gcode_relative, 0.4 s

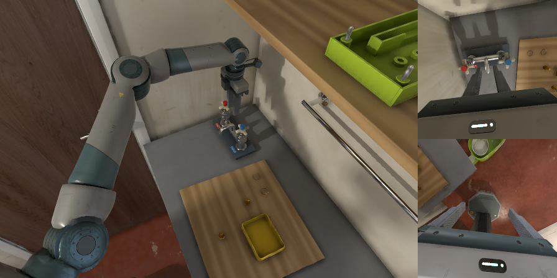R 362 2 328, 0 0 -100, 0 -100 0, 128. L 221 905 197, 0 0 -100, 72 -70 0, 34. Camera 431 201 956, -26 55 -79, 93 36 -5

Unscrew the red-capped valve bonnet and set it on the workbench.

T2 G91 G1 X-5.5 Y1.7 Z-60.2 A-0.1 B0.1 C0.6 S34.3
